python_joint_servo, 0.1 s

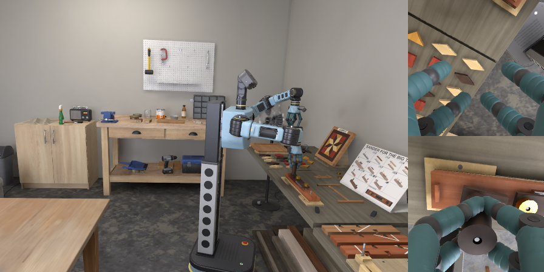R joints 85 8 -94 92 -97 87 -30, 413 48 116, 3 -3 -100, 42 -91 4, 0, tips 20 2 128, 19 10 133, -19 0 127, -19 -7 132. L joints 122 63 -92 113 114 -107 100, 394 251 347, 0 -1 -100, -69 -73 0, 48, tips 19 32 131, 19 -32 131, -19 -13 131, -19 12 131. Torso joints 679. Base. Camera 236 -1767 660, -22 95 -21, 97 23 4
right.servo_j([1.492, 0.135, -1.641, 1.598, -1.689, 1.519, -0.528])
right.gripper.move(0.000)
right.move_thumb(0.020, 0.002, 0.128)
right.move_index(0.019, 0.010, 0.133)
right.move_middle(-0.019, 0.000, 0.127)
right.move_ring(-0.019, -0.007, 0.132)
left.servo_j([2.121, 1.094, -1.610, 1.971, 1.990, -1.871, 1.753])
left.gripper.move(0.048)
left.move_thumb(0.019, 0.032, 0.131)
left.move_index(0.019, -0.032, 0.131)
left.move_middle(-0.019, -0.013, 0.131)
left.move_ring(-0.019, 0.012, 0.131)
torso.move(0.679)
base.move(0.000, 0.000, 0.000)

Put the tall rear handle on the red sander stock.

right.servo_j([1.484, 0.135, -1.645, 1.596, -1.695, 1.509, -0.530])
right.move_thumb(0.018, 0.011, 0.123)
right.move_index(0.019, -0.016, 0.118)
right.move_middle(-0.019, -0.014, 0.120)
right.move_ring(-0.019, 0.015, 0.119)
left.move_ring(-0.019, 0.013, 0.130)
